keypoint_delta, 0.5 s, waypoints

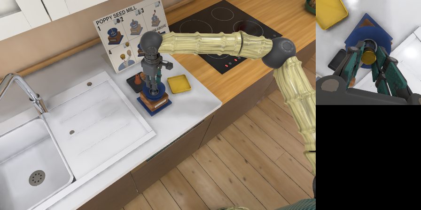R -18 750 611, 2 100 -1, -48 0 -88, 27. Camera 908, 0 84 54, 100 0 0

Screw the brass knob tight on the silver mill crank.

R500501501517499462485500538
